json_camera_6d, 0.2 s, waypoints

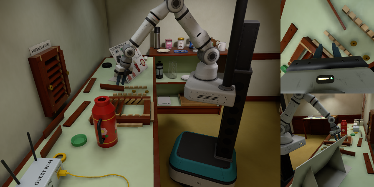R -132 -69 1273, -27 86 44, 72 -12 68, 32. Base. Camera 1401, -3 -90 -44
{"arm": {"position": [-0.132, -0.069, 1.273], "rotation": [-0.634, -0.505, 0.586, 0.723, -0.119, 0.680], "gripper": 0.032}, "base": [0.000, 0.000, 0.000]}

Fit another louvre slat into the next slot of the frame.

{"arm": {"position": [-0.152, -0.088, 1.301], "rotation": [-0.753, -0.423, 0.503, 0.629, -0.240, 0.739], "gripper": 0.032}, "base": [0.000, 0.000, 0.000]}
